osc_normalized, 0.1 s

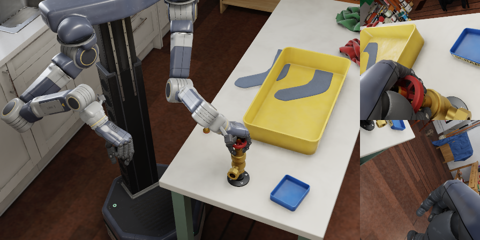R 445 -278 279, 24 -24 -94, 71 71 0, 14, tips 15 26 125, 15 67 125, 6 44 74, -10 40 66, -21 39 60. L 537 121 152, 1 -1 -100, -14 -99 0, 20, tips 16 -31 123, 22 -66 124, 4 -66 124, -13 -64 122, -28 -66 110. Base. Camera 1482 -634 1405, -65 36 -67, 54 84 -7

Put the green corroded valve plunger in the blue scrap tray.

[0.000, 0.000, 0.000, 0.000, 0.000, 0.000, 0.71, 0.000, 0.000, 0.000, 0.000, 0.000, 0.000, 0.000, 0.000, 0.000, 0.000, 0.000, 0.000, 0.000, 0.000, 0.000, -0.001, 0.000, 0.011, 0.005, 0.001, 0.062, 0.88, 0.000, 0.000, 0.000, 0.000, 0.000, 0.000, 0.000, 0.000, 0.000, 0.000, 0.000, 0.000, 0.000, 0.000, 0.000, 0.000, 0.000, 0.000]
